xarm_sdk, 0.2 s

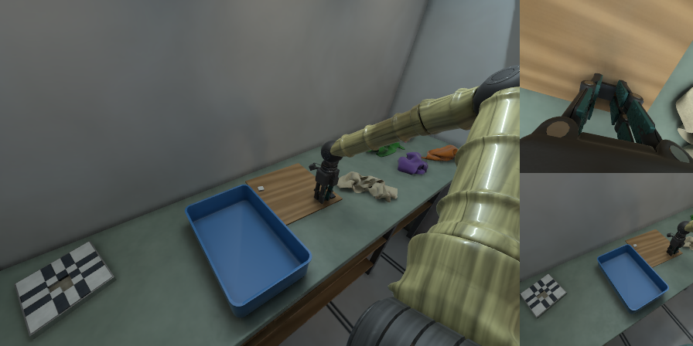R 570 -697 29, 0 0 -100, -6 -100 0, 25. Base. Camera 122 -50 706, 66 -46 -60, -57 -82 0
arm.set_servo_cartesian([570.0, -697.4, 29.0, -179.8, -0.2, -3.5])
arm.set_gripper_position(193)
base.move(0.0, 0.0, 0.0)

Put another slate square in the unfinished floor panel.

arm.set_servo_cartesian([569.4, -698.3, 41.7, -179.8, -0.3, -3.5])
arm.set_gripper_position(149)
